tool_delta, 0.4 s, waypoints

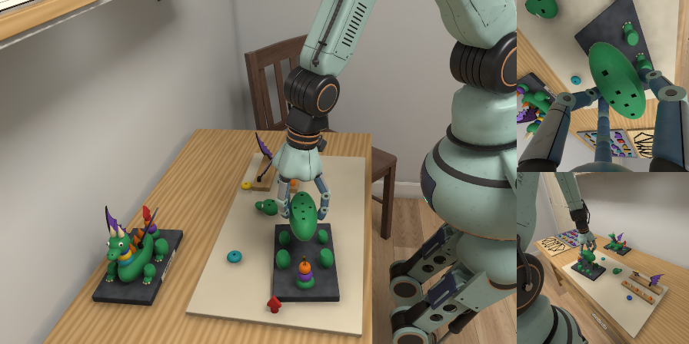R 19 534 690, -20 98 -4, 42 5 -91, 40, tips 0 -9 146, 56 31 149, -9 7 148. Base. Camera 684, -4 54 84, 100 8 0

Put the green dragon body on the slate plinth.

R516505581499500500485t500501500i491495501m504501499 B500500500
